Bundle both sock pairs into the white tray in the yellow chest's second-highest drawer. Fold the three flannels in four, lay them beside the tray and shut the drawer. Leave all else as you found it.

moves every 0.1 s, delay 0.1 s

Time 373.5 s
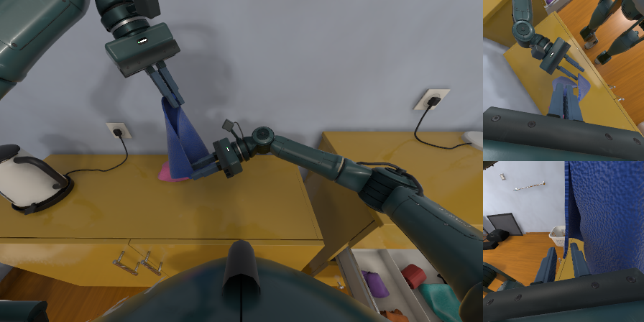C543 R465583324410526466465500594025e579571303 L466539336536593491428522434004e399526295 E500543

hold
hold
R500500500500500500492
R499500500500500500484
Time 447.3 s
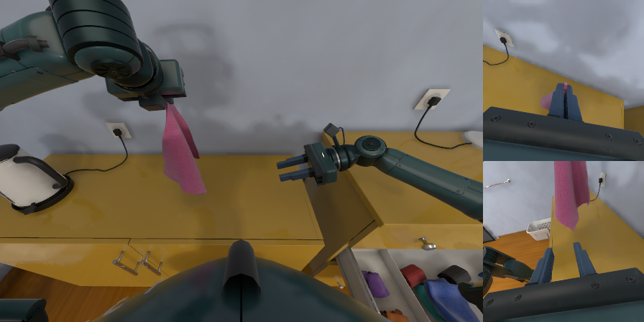C543 R525583326406534499499500600035e625563268 L458539343485562577598500519003e394526291 E500543

hold
hold
hold
hold
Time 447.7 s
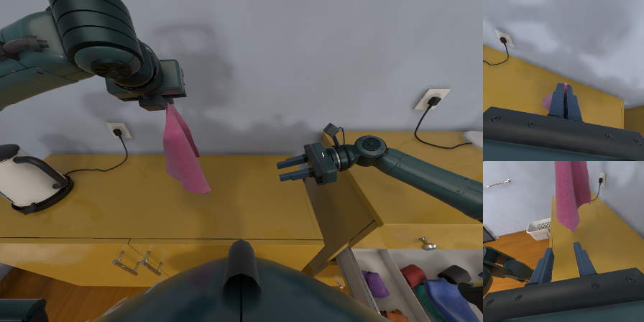C543 R525583326406534499499500600035e625563268 L458539343485562577598500519003e394526291 E500543

hold
hold
hold
hold
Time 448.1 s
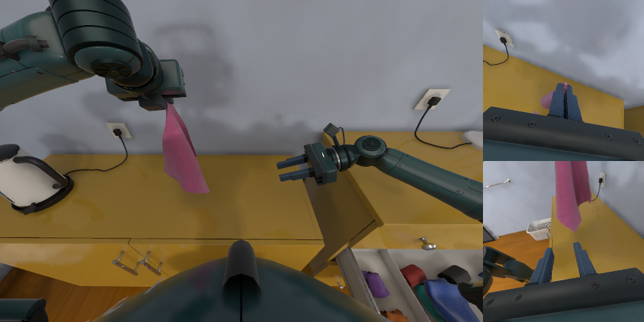C543 R525583326406534499499500600035e625563268 L458539343485562577598500519003e394526291 E500543

hold
hold
hold
hold
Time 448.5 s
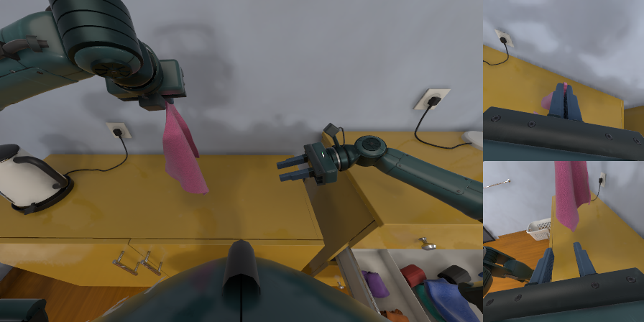C543 R525583326406534499499500600035e625563268 L458539343485562577598500519003e394526291 E500543

hold
hold
hold
hold
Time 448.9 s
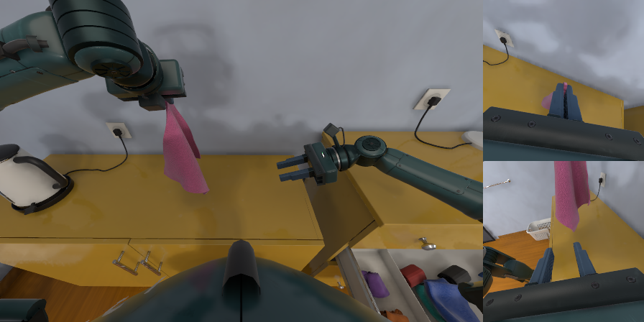C543 R525583326406534499499500600035e625563268 L458539343485562577598500519003e394526291 E500543

hold
hold
hold
hold
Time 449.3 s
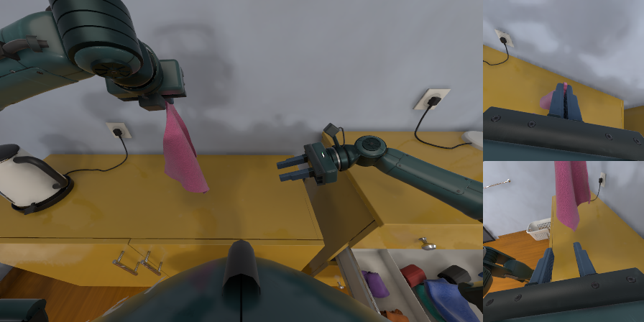C543 R525583326406534499499500600035e625563268 L458539343485562577598500519003e394526291 E500543

hold
hold
hold
hold
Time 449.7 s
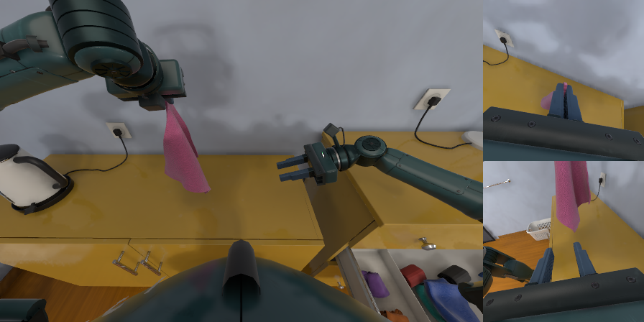C543 R525583326406534499499500600035e625563268 L458539343485562577598500519003e394526291 E500543

hold
hold
hold
hold
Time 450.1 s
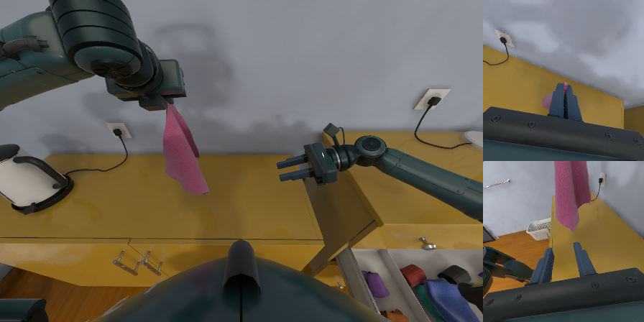C543 R525583326406534499499500600035e625563268 L458539343485562577598500519003e394526291 E500543

hold
hold
hold
hold
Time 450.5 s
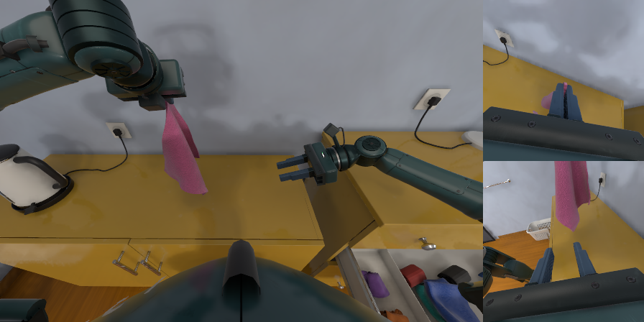C543 R525583326406534499499500600035e625563268 L458539343485562577598500519003e394526291 E500543

hold
hold
hold
hold
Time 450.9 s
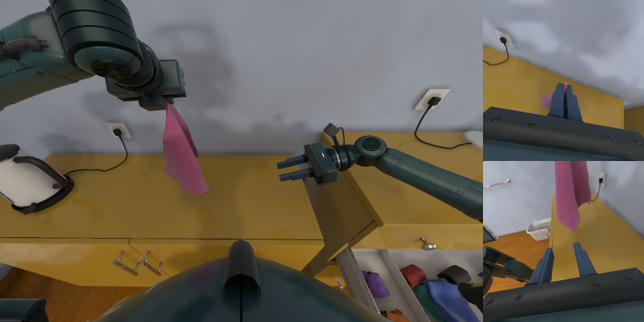C543 R525583326406534499499500600035e625563268 L458539343485562577598500519003e394526291 E500543

hold
hold
hold
hold
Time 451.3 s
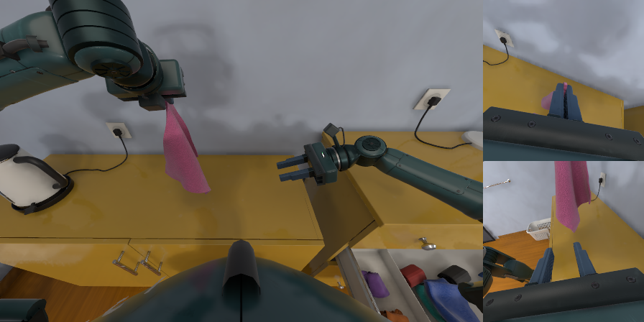C543 R525583326406534499499500600035e625563268 L458539343485562577598500519003e394526291 E500543

hold
hold
hold
hold
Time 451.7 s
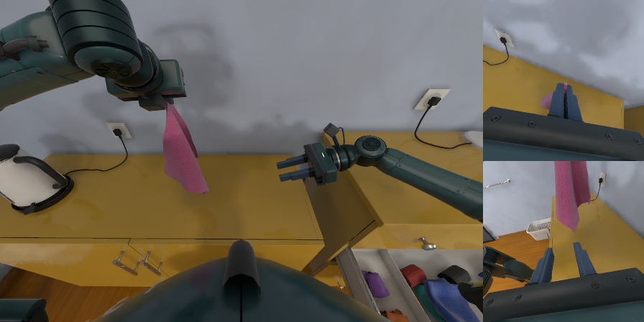C543 R525583326406534499499500600035e625563268 L458539343485562577598500519003e394526291 E500543

hold
hold
hold
hold
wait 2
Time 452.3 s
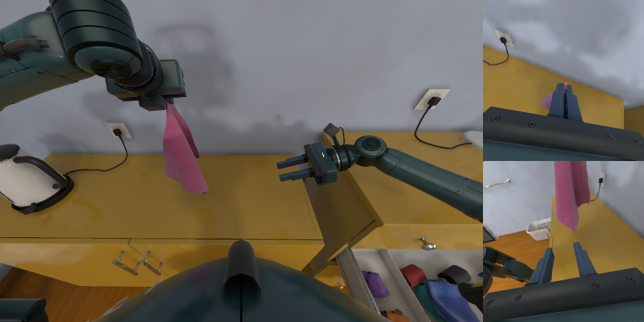C543 R525583326406534499499500600035e625563268 L458539343485562577598500519003e394526291 E500543

hold
hold
hold
hold
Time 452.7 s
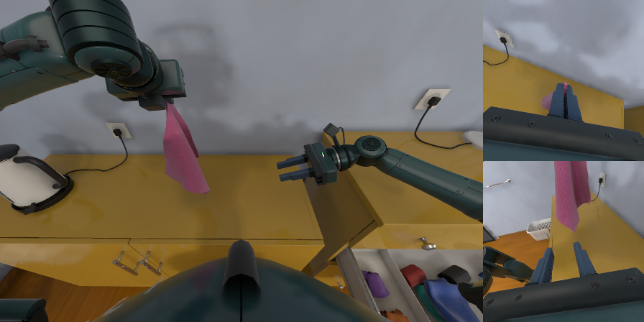C543 R525583326406534499499500600035e625563268 L458539343485562577598500519003e394526291 E500543

hold
hold
hold
hold
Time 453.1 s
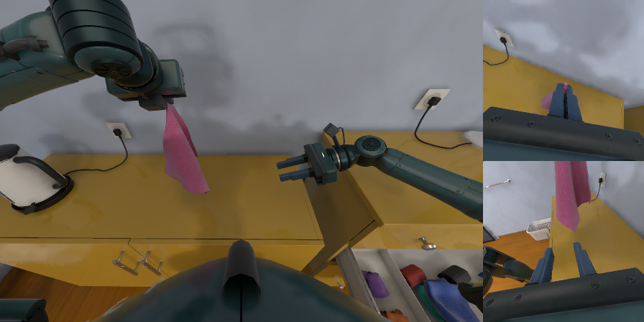C543 R525583326406534499499500600035e625563268 L458539343485562577598500519003e394526291 E500543

hold
hold
hold
hold
hold
